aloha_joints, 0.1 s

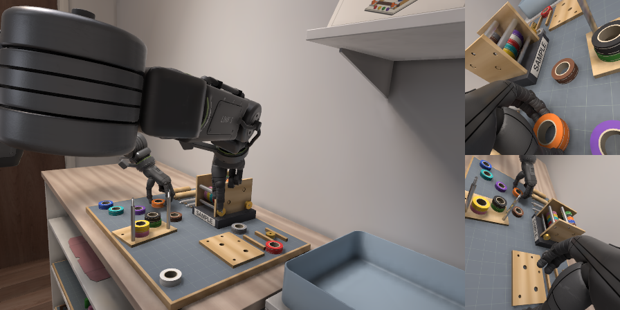R joints 107 92 -114 120 104 -51 -30, 410 -323 190, 0 0 -100, 62 78 0, 53, tips 12 6 105, 20 72 105, 6 72 105, -8 34 55, -18 33 50. L joints 86 38 -119 101 60 -24 29, 504 80 44, 0 0 -100, -61 79 0, 38, tips 12 -12 105, 20 -63 105, 5 -63 105, -8 -34 52, -18 -33 47. Torso joints 727. Base. Camera 19 -768 401, 67 71 -20, 73 -68 6
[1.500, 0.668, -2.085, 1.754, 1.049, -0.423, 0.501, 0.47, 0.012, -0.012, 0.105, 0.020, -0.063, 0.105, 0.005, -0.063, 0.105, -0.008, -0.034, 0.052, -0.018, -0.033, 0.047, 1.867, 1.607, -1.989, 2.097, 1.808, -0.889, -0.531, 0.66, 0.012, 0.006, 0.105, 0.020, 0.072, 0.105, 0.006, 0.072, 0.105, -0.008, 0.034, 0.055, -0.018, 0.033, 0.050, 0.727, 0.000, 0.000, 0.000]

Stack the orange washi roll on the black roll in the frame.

[1.482, 0.673, -1.956, 1.917, 0.865, -0.649, 0.781, 0.29, 0.013, -0.023, 0.103, 0.019, -0.057, 0.104, 0.005, -0.057, 0.104, -0.008, -0.034, 0.050, -0.018, -0.033, 0.045, 1.867, 1.608, -1.989, 2.097, 1.808, -0.889, -0.531, 0.66, 0.013, 0.006, 0.105, 0.020, 0.072, 0.105, 0.006, 0.072, 0.105, -0.008, 0.034, 0.055, -0.018, 0.033, 0.050, 0.727, 0.000, 0.000, 0.000]
